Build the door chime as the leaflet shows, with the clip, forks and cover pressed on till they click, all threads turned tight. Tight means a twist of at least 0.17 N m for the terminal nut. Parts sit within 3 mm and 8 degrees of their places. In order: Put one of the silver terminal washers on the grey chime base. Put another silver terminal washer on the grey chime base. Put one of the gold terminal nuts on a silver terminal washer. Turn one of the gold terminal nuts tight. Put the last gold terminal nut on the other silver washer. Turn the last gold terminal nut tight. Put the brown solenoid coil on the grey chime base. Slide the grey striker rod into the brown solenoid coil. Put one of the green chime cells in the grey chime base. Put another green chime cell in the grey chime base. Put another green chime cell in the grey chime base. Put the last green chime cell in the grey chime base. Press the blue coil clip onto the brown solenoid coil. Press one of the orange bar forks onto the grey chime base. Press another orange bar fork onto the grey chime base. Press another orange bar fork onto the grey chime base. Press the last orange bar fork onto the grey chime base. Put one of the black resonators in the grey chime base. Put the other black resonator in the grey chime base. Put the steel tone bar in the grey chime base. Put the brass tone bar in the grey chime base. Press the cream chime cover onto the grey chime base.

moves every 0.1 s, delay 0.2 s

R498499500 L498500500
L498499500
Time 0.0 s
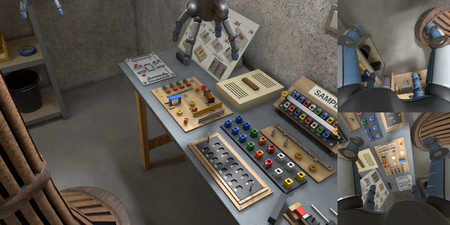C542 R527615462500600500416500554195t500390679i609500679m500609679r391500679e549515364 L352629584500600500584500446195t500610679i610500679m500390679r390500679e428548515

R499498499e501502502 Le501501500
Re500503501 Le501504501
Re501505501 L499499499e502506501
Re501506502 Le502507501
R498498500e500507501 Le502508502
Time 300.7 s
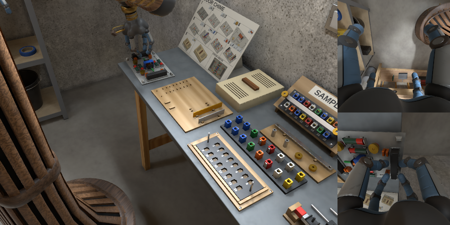C542 R464686581520598497532496595044t500469679i532500679m500532678r468500679e491587490 L289628576500600500598500479195t500610679i610500679m500390679r390500679e392564570

R501478499e503488506
R500485498
hold
R500498498
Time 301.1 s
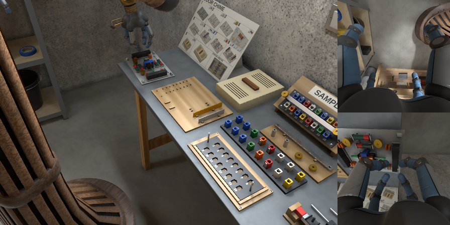C542 R464676581520598498532496595044t500469679i532500679m500532678r468500679e495583491 L289628576500600500598500479195t500610679i610500679m500390679r390500679e392564570

hold
hold
Rt500496501i506500502m500504502r494500502
Rt500477506i529500507m500522506r470500507
Rt500453506i575500501m500550506r424500501
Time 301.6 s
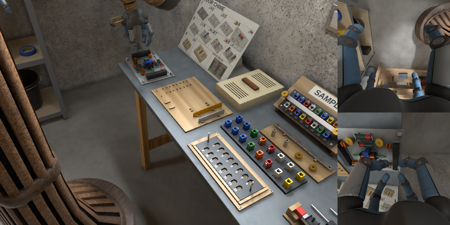C542 R464675581520598497532496595045t500468679i533500679m500533679r467500679e495583491 L289628576500600500598500479195t500610679i610500679m500390679r390500679e392564570

Rt500439500i597500482m500565499r403500482
Rt500450494i571500479m500555494r423500473
Rt500468493i535500482r460500477
Ri513500491r484500488
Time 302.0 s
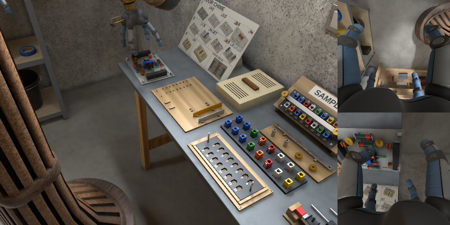C542 R464675581520598497532496595159t500411684i618500677m500589684r381500676e495583491 L289628576500600500598500479195t500610679i610500679m500390679r390500679e392564570

Ri510500492r493500494
Rt500499500i509500492
Rt500501500
R503499494500501500500t500512500m500494500
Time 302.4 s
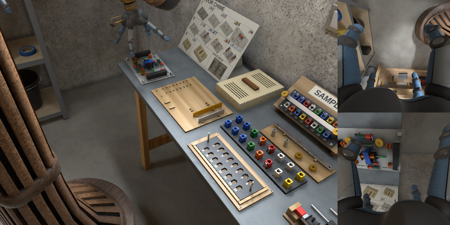C542 R464675581520598497532496595195t500389679i642500661m500610679r355500658e495583491 L289628576500600500598500479195t500610679i610500679m500390679r390500679e392564570

R509499486500502500500t500513500m500489500
R518499474500503500500t500511500m500489500
R526499462500505501500t500507500m500489500e533508472
R531499453500507501500t500505500m500489500e538509464
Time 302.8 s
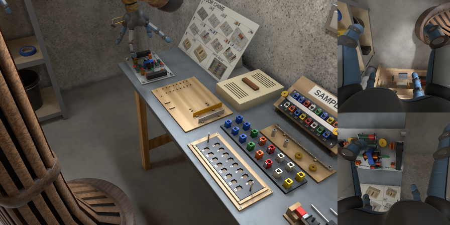C542 R466675577520598497534496594180t500401679i642500661m500601679r354500658e498583489 L289628576500600500598500479195t500610679i610500679m500390679r390500679e392564570

R534499448499508501500t500505500m500489500e538510458
R534500447499509502500t500506500m500489500e535511455
R535500447499510502500t500507500m500489500e532510452
R535500447499510501500t500507500m500490500e529509451
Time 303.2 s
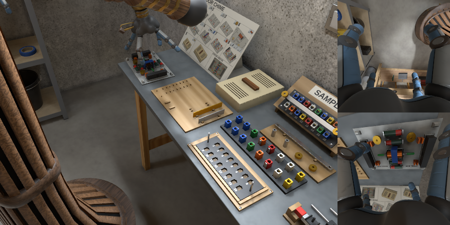C542 R479675556518598496543496590159t500409679i642500661m500587679r354500658e515588472 L290627576500600500598500479195t500610679i610500679m500390679r390500679e392564570

R535500448499510501500t500507500m500496500e526508449
R535500447499511502500t500508500m500497500e523507447
R535499447499511502500t500501500m500499500e520505445
R535500447499511502500t500499500i503500497m500493500r502500501e517504445
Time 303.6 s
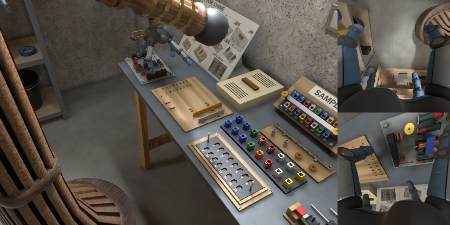C542 R494675533515599494557497582140t500418679i642500661m500577679r354500658e528592448 L289628576500600500598500479195t500610679i610500679m500390679r390500679e392565570

R535500447500511501500t500499500i504500496m500499500r499500500e514502444
R535500447500511501500t500505500e511500443
R535500447499511502500t500504500m500497500r499500500e508499443
R535500447499511502500t500508500i502500498m500488499r505500504e504497444
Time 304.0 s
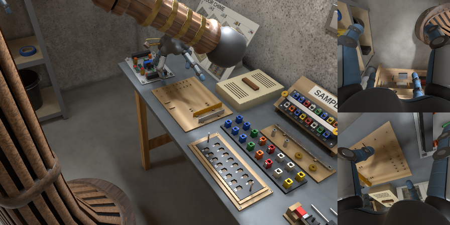C542 R510675507511599493571498570135t500421679i641500662m500575679r354500657e537594414 L290627576500600500598500479195t500610679i610500679m500390679r390500679e392564570

R535500448500510501500t500499500i505500495m500501500r500500501e501495444
R534500448500510501500t500500499i505500496e499493445
R534500447500509501500t500499500e497492447
R534500449500508501500e494491450
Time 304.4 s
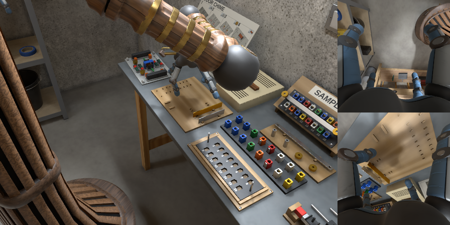C542 R524675487507599492580499560127t500424679i640500663m500571679r356500659e538593394 L290627576500600500598500479195t500610679i610500679m500390679r390500679e392564570

R532502451500507501500i504500496e492491455
R525505461500505500500
R515510475499504500500
R506510489i504500496
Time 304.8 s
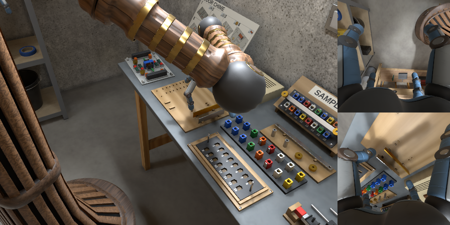C542 R539676463505600493587500550131t500424679i643500660m500575679r355500658e533588365 L290627576500600500598500479195t500610679i610500679m500390679r390500679e392565570

R501505497
hold
hold
R499498499
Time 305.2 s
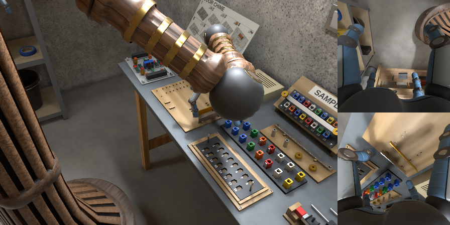C542 R541679460504600492588500548131t500424679i642500661m500575679r355500658e532589364 L290627576500600500598500479195t500610679i610500679m500390679r390500679e392565570

hold
hold
R499499500
hold
hold
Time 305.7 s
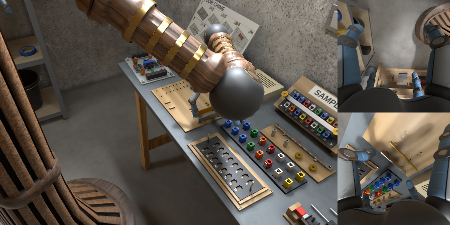C542 R540679460504600491588500548131t500424679i642500661m500575679r355500658e532589364 L290627576500600500598500479195t500610679i610500679m500390679r390500679e392565570

hold
R499505500
R499511500
R499515500499500499500
R500516500
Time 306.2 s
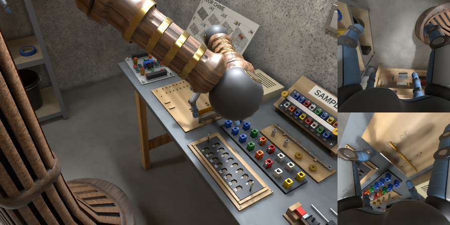C542 R540681460504600491588500548131t500424679i642500661m500575679r355500658e531590364 L290627576500600500598500479195t500610679i610500679m500390679r390500679e392565570

R500513500
R499508500
R499504499
hold
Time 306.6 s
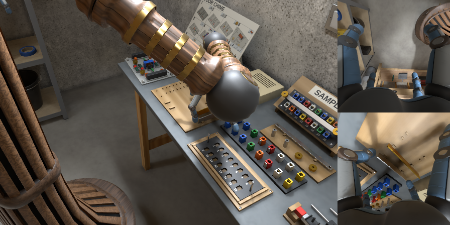C542 R541687461505599490588500548131t500424679i642500661m500575679r355500658e531592366 L290627576500600500598500479195t500610679i610500679m500390679r390500679e392565570

hold
Rt500502500i504500497m500498500
Rt500505500m500495500
hold
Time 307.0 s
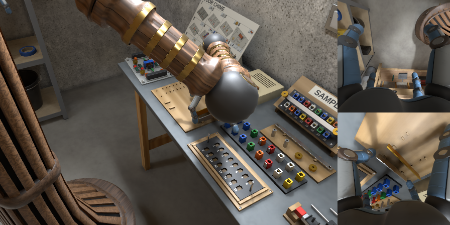C542 R541688461505599490588500548131t500424679i643500661m500575679r355500658e530593366 L290627576500600500598500479195t500610679i610500679m500390679r390500679e392565570

Rt500504500m500495500
Rt500505500m500495500
Rt500501500m500499500
Rt500504499i497500503m500494499r503500502
Rt500505499i493500506m500492499r507500506
Rt500506499i493500506m500491499r508500506
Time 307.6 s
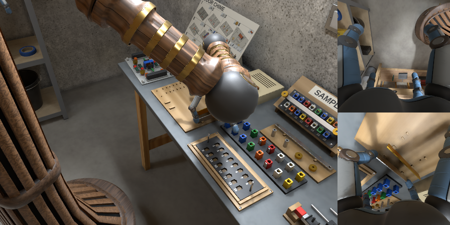C542 R541688461505599490588500548121t500430679i646500657m500571679r355500658e530593366 L290627576500600500598500479195t500610679i610500679m500390679r390500679e392565570

R499496500i492500506m500491499r508500506
R499493500i492500506r508500506
R499488499i492500506r508500505
R499486499i492500505r508500505e504493500
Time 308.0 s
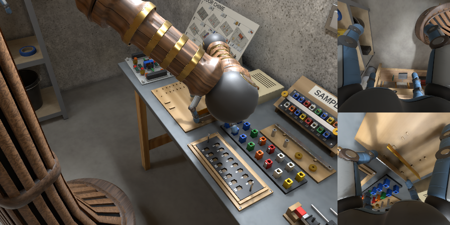C542 R541687461505599490588500548120t500430679i638500664m500570679r363500664e531593366 L290627576500600500598500479195t500610679i610500679m500390679r390500679e392565570

R499490499i494500504r508500505e504494502
R499495500
Ri496500502r506500503
hold
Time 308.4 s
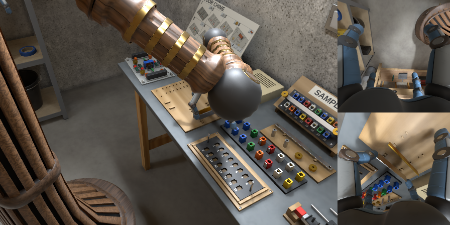C542 R541683461505599491588500548120t500430679i629500671m500570679r373500671e532590365 L290627576500600500598500479195t500610679i610500679m500390679r390500679e392565570

hold
Ri496500502r501500501
R499500499
hold
hold
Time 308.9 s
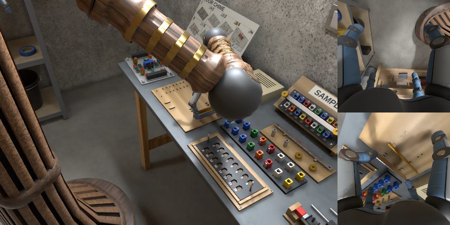C542 R541683461505599490588500548120t500430679i624500673m500570679r379500674e532590365 L290627576500600500598500479195t500610679i610500679m500390679r390500679e392565570

hold
R496489504
R491480511
R481482526500501500500
